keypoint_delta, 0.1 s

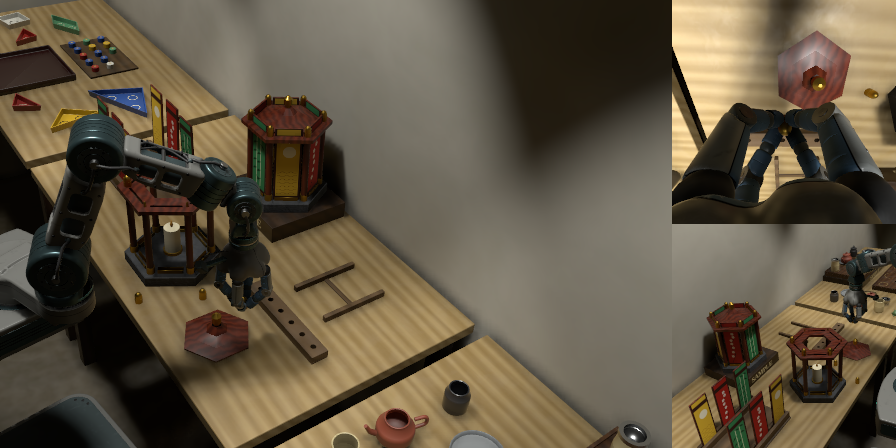R -110 1122 1199, 1 100 0, 16 0 99, 10, tips 0 -13 156, 15 0 157, 0 15 157, -14 0 157. Base. Camera 1269, 5 60 80, 100 -8 0

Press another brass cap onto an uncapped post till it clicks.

R483475547500500511496500492t500526482i461500469m500460468r539500469 B500500500
